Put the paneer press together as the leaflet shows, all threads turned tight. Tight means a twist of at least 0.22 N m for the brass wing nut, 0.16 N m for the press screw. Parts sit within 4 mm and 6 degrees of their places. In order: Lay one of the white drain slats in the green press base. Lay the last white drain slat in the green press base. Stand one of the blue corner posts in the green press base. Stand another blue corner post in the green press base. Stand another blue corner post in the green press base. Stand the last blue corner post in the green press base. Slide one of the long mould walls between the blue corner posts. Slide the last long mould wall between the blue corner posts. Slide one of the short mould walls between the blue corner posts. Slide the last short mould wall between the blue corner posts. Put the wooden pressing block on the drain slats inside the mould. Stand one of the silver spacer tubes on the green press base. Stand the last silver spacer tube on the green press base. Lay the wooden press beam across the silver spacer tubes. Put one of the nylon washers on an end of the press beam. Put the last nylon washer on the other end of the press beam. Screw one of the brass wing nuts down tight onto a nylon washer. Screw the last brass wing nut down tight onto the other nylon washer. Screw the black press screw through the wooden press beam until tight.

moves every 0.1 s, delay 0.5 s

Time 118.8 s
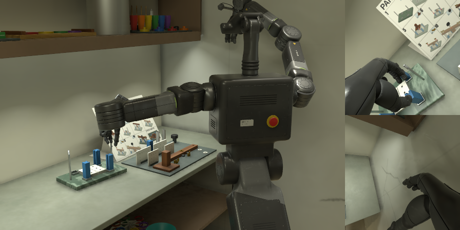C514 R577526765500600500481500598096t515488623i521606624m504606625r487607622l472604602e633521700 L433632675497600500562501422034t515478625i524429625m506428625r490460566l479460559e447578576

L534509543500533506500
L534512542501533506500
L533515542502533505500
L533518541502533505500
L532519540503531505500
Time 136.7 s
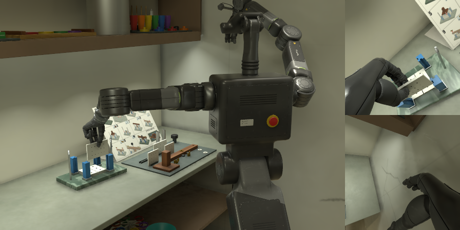C514 R577526765500600500481500598096t515488623i521606624m504606625r487607622l472604602e633521700 L417631657500600500574500433001t515462623i524447625m506446625r490458556l478458551e453564565

hold
hold
L501499501
hold
L501499501
hold
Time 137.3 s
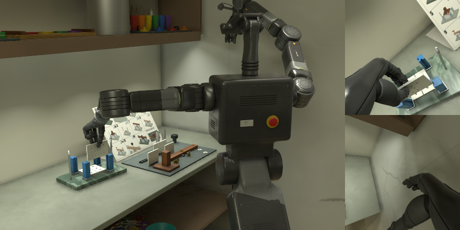C514 R577526765500600500481500598096t515488623i521606624m504606625r487607622l472604602e633521700 L417631657499600501575502434001t515462623i524447625m506446625r490458556l478458551e453566565

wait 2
L501499500
L501501500501499500500
L501503500
L501504500
L501505500
L501505500
hold
L501500501
Lt502483494i497511495r500499500
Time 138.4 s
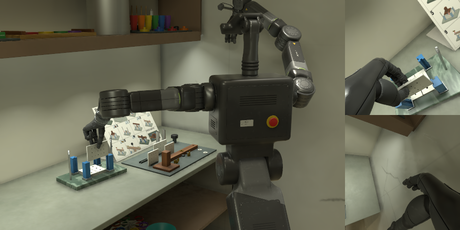C514 R577526765500600500481500598096t515488623i521606624m504606625r487607622l472604602e633521700 L417632657499600502576502435001t515462623i524447625m506446625r490458556l478458551e453566565

hold
hold
L501504500
L501512500
L501520500
L501523500
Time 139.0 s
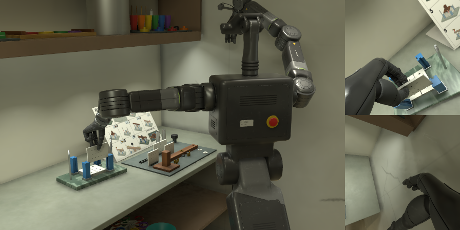C514 R577526765500600500481500598096t515488623i521606624m504606625r487607622l472604602e633521700 L417634657499600502576502435001t515462623i523447625m506446625r490457556l478458551e453566566

L501523500
L501522500
L501518501
L501513500
L501506501500500501500
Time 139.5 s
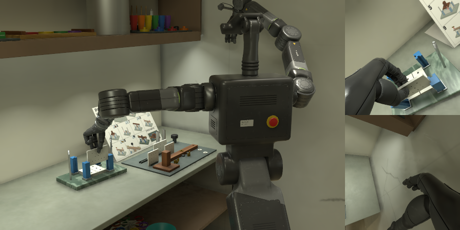C514 R577526765500600500481500598096t515488623i521606624m504606625r487607622l472604602e633521700 L417639657499600502576502435001t515462624i523447625m506446625r490457556l478458551e452566567

L501502500
hold
hold
hold
L501499500t502488496i499507497m500505498
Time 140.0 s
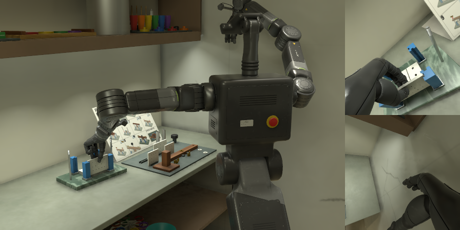C514 R576526765500600500481500598096t515488623i521606624m504606625r487607622l472604602e633521700 L417649657499600502576502435001t515462624i523447625m506446625r490457556l478458551e450568570

L501498500t501496499i500502499m500502499
Lt500501500i500499500m500499500
Lt500501500i500499500m500499500
Lt500502500i499498500m500498500
Lt500502500i500498500m500498500
Lt500504500i500497500m500496500
L501498500t500502500i500496500m500496500r500502502l500501502
L501490500i500496500m500496500r500502504l501503503
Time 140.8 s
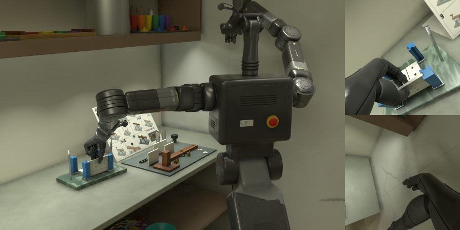C514 R577526765500600500481500598096t515488623i521606624m504606625r487607622l472604602e633521700 L417650657498600502576503435004t515464624i523445625m506445625r490457556l478458551e450568570

L502480501t500501500i501497500r500502507l501502505e504499493
L509470509l500501503
L519467520t500502500i501498500m500498500r500500504l500500502
L532471534499499500500r500500502l500500502
L542479545499498499500m500499500r500500502l501501502
L548487552r500500502l501500502
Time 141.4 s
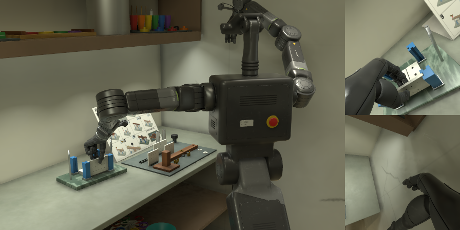C514 R576526765500600500481500598096t515488623i521606624m504606625r487607622l472604602e633521700 L417649657498600502576503435012t514467624i523440625m506440625r490459558l478460553e450568570

L550493553500498500500l501500502
L551498553499498500500
L551500553l500500501
L550503552500498499500e494506578
L551505552500498500500e501505579
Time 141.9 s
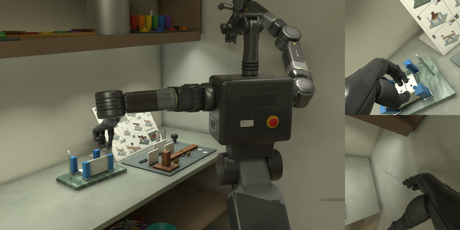C514 R577526765500600500481500598096t515488623i521606624m504606625r487607622l472604602e633521700 L427636669499600502577502436017t514469624i524438625m506437625r490459565l478461558e447569576

L550506552500498500500e509503580
L550509551e516507576
L549510551500498500500e523509573
L549514549e529511569
L544515544500498500500
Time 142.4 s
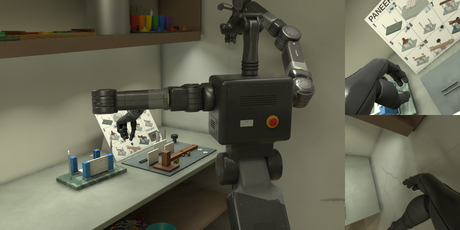C514 R576526765500600500481500598096t515488623i521606624m504606625r487607622l472604602e633521700 L449635696499600501579501438017t514469624i524437625m506437625r490459566l479461560e438572609

L537516536
L527516525
L517515515
L508510506
hold
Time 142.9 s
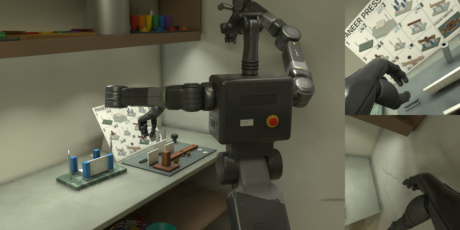C514 R576526766500600500481500598096t515488623i521606624m504606625r487607622l472604602e633521700 L472640723499600500581500441017t514469624i524437625m506437625r490459566l479461560e444576647

hold
L500499499
hold
hold
hold
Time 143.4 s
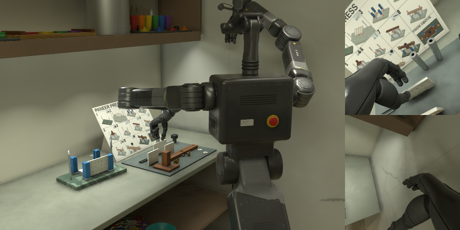C514 R577526765500600500481500598096t515488623i521606624m504606625r487607622l472604602e633521700 L483648735500600500581500442017t514469624i524437625m506437625r490459566l479461560e454581662

L500498498
hold
hold
hold
L501506500500499500500
L501513500
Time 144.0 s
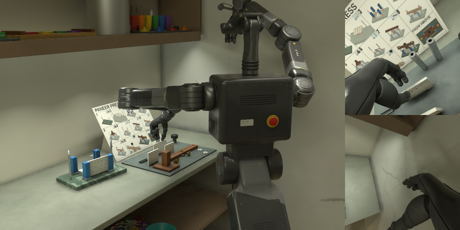C514 R577526766500600500481500598096t515488623i521606624m504606625r487607622l472604602e633521700 L483648735500600500581500442017t514469624i524437625m506437625r490459566l479461560e454581662

L501518499
L501515499t501498500i500502500m500502500
L501510499t501496500i500504500m500505500
Le501499501
L501500499t500497500i500504500m500505500
Lt500497500i500504500m500505500
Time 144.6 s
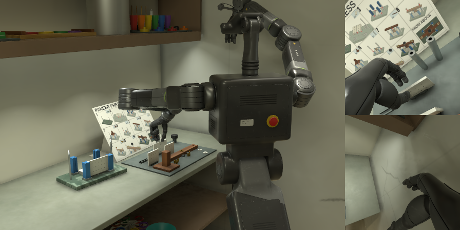C514 R577526765500600500481500598096t515488623i521606624m504606625r487607622l472604602e633521700 L483651735500600500582500443017t514469624i524437625m506437625r490459566l479461560e454582662

Lt500497500i500504500m500505500
Lt500497500i500505500m500505500
Lt500501500i500505500m500500499
Lt500499500i500501500m500501499
Lt501490497i499502498m500504498r500500499l500500499
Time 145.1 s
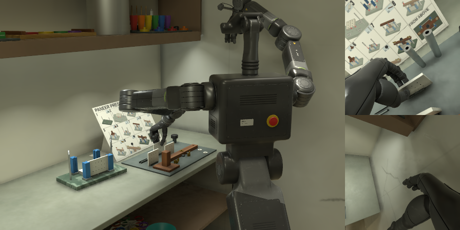C514 R576526765500600500481500598096t515488623i521606624m504606625r487607622l472604602e633521700 L483655735500600500582500443008t515465624i524442625m506442625r490459566l479461560e455584662

Lt502482494i498505497m499508497r500500497l501500497
Lt502479492i498508496m499510495
Lt502481493r500500497l501499497
Li498509497r500500497l501499497
hold
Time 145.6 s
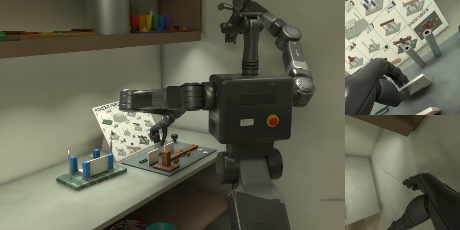C514 R577526765500600500481500598096t515488623i521606624m504606625r487607622l472604602e633521700 L483655735500600500582500443004t515466625i524447626m506446625r490459566l479461560e455584662

L501497499r500500497l500500498
L501488499
L500477499r500499497l500500498
L496462497
L491452493500501500500e487477488
